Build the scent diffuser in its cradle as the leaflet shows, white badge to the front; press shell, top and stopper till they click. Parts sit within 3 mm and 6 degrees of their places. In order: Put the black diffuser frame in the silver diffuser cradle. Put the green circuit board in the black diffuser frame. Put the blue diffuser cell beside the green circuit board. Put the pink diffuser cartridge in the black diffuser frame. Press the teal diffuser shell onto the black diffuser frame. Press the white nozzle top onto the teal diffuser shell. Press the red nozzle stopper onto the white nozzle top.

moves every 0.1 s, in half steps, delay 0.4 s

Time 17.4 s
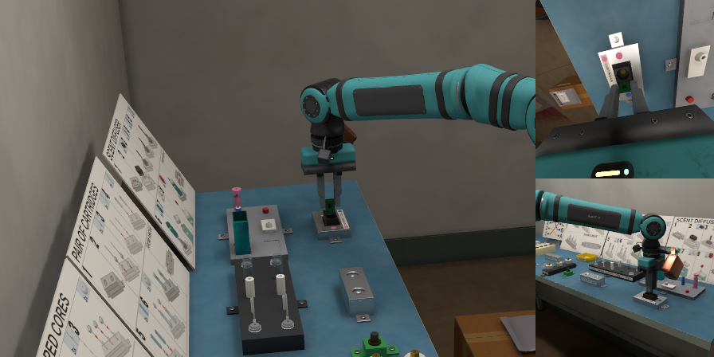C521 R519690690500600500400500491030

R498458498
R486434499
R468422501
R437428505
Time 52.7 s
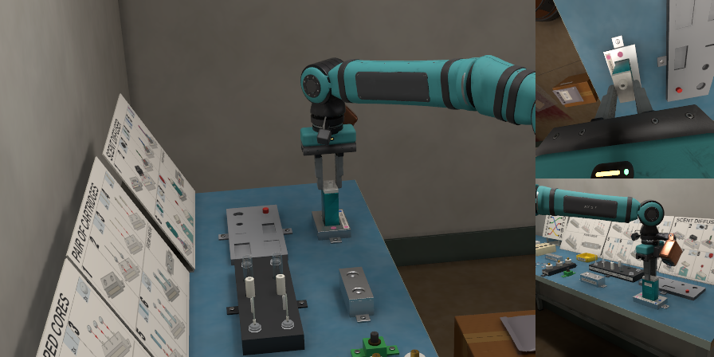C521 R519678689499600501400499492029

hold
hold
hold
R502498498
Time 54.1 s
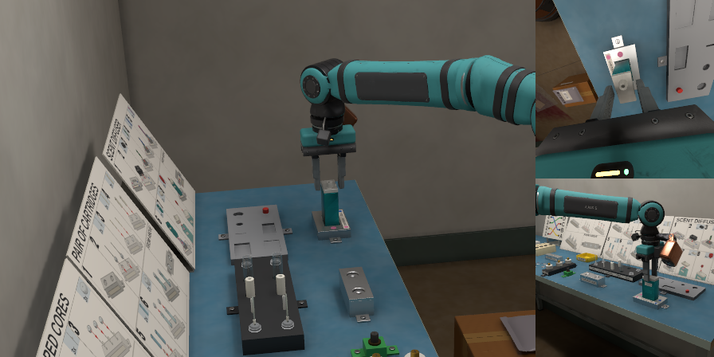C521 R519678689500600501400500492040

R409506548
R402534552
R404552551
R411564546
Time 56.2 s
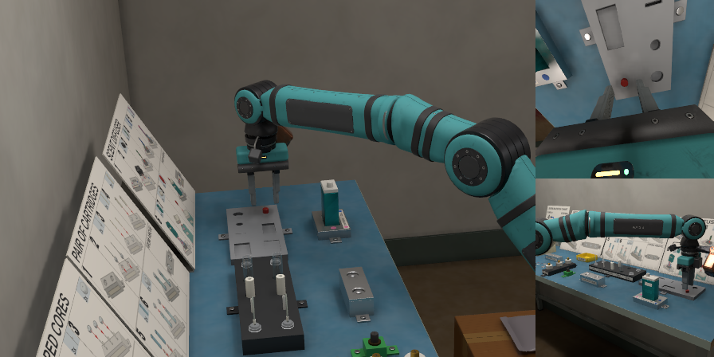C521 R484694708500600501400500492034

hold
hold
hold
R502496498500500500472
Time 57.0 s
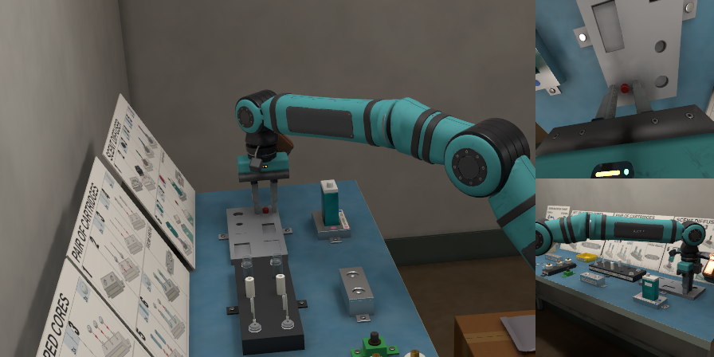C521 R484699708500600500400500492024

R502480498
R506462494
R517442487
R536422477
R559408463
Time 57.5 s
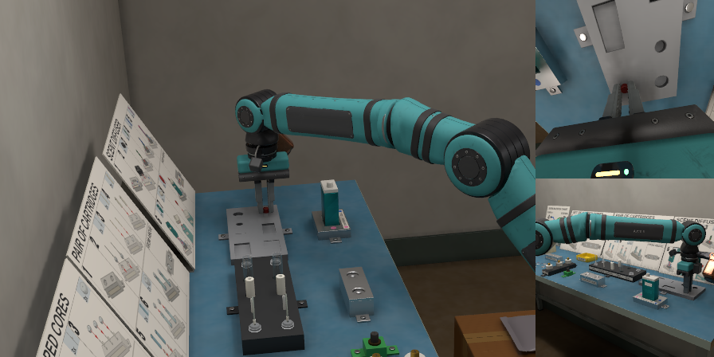C521 R484698708500600500400500492012

R580404450
R591406443
R599412437
R603420436
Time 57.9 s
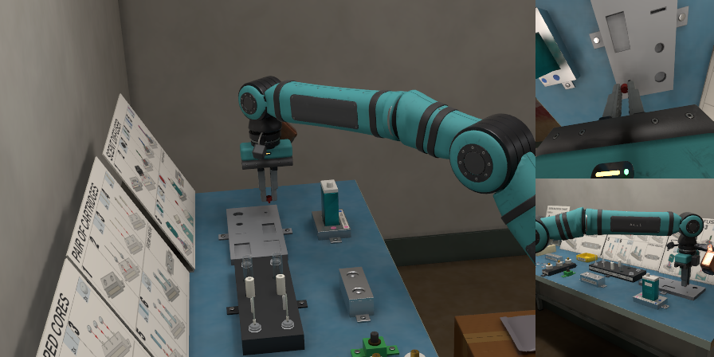C521 R487689706500600500400500492012

R601436435
R593456441
R572480453
R551502468
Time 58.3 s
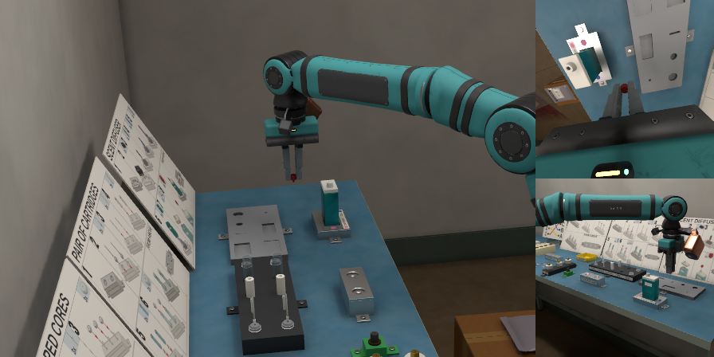C521 R502674696499600500400499492012

R529514482
R515514491
R506508494
hold
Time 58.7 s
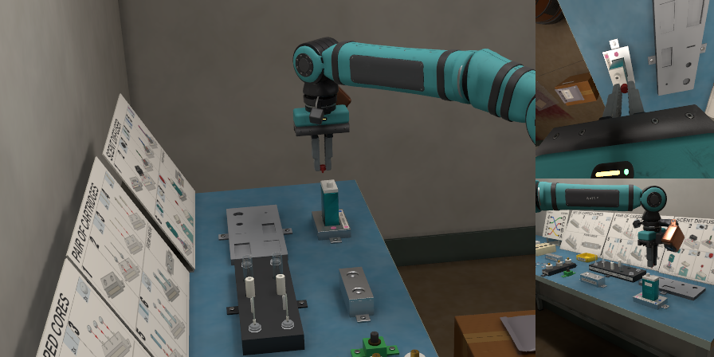C521 R517667687499600500400499492012

hold
hold
hold
R500502498502500500500
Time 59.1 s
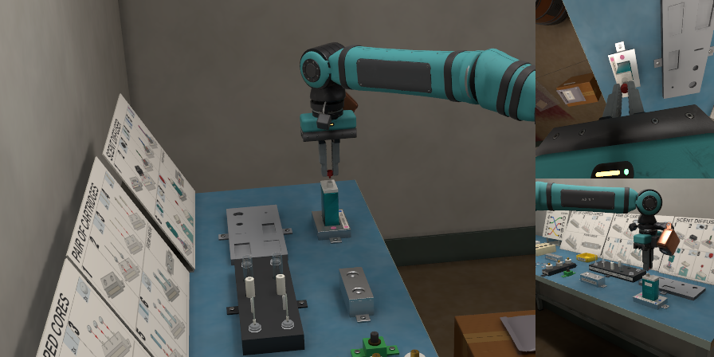C521 R519670686500600500400500492012

R500504498
R500508498
R502510498
R502510498
R502510498
R502510498
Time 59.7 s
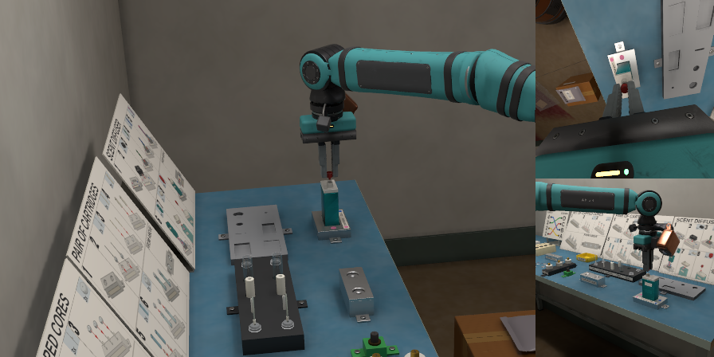C521 R519671686500600500400500492012

R500510498
R500510498
R500514498
R502518498
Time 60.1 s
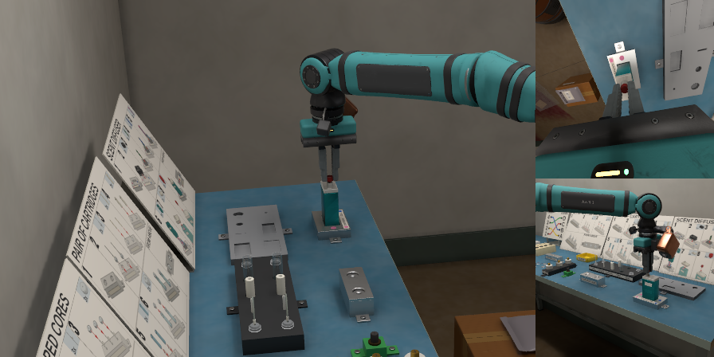C521 R519673686500600500400500492012

R502522500
R500526500
R500530500
R500530498
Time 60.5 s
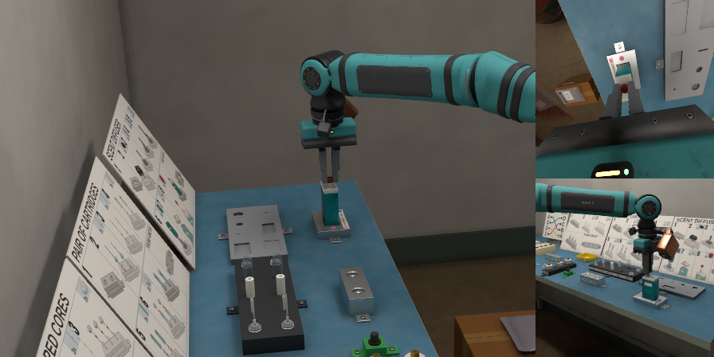C521 R519674686500600501400500492012

R502498498500500500500
hold
R502494498
hold
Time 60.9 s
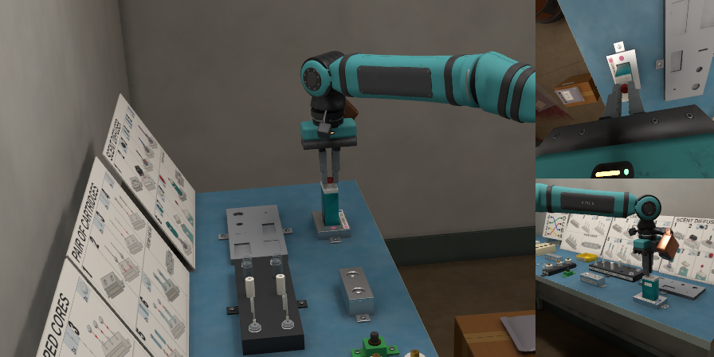C521 R519674686499600501400499492013

hold
hold
R502494498500500500518
hold
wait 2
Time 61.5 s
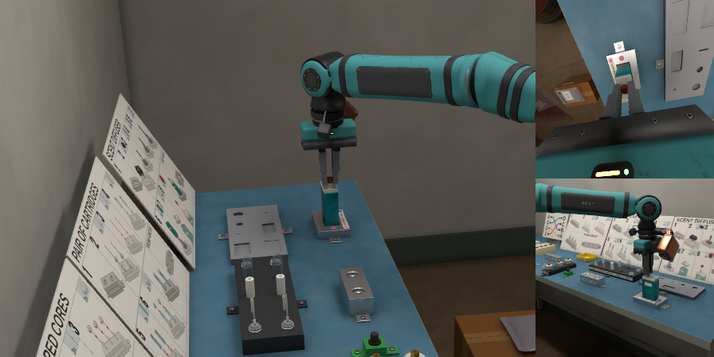C521 R519674686499600501400499492012

R500490498
R500474498
R502452496
R506428496
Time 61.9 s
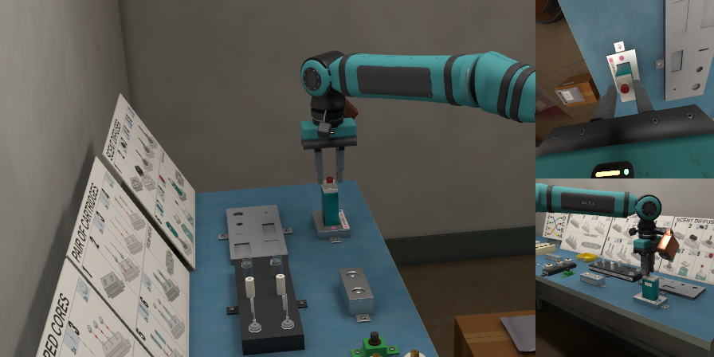C521 R519674686499600501400500492030

R514410497
R522402500
R526406500
R524424500
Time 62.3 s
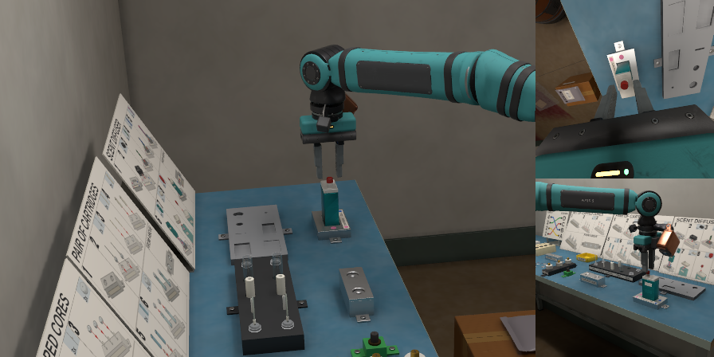C521 R519670686499600501400500492030

R520448499
R512472499
hold
hold
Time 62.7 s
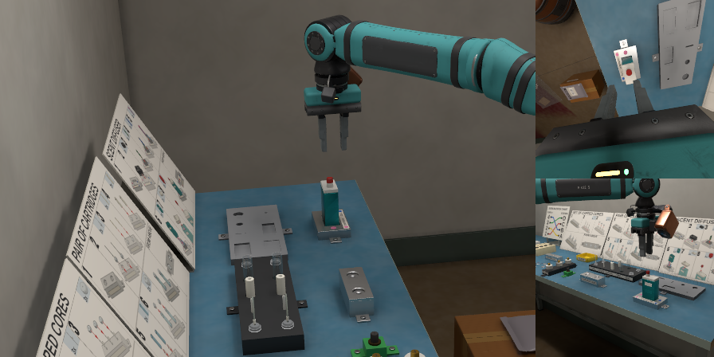C521 R523653686499600501400499492030

hold
hold
hold
hold
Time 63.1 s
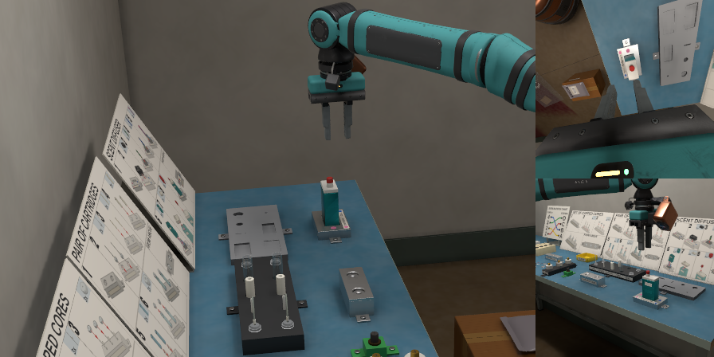C521 R524650686499600501400499492030

hold
hold
hold
hold
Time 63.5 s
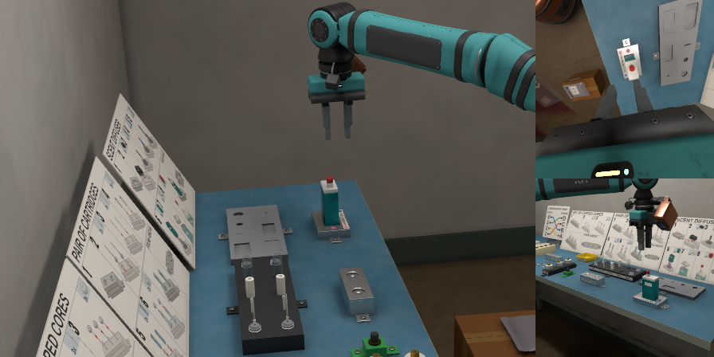C521 R524650686499600501400500492030

hold
hold
hold
hold
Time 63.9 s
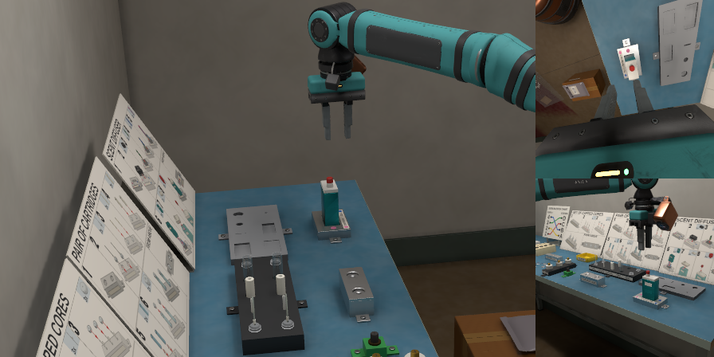C521 R524650686499600501400500492030

done
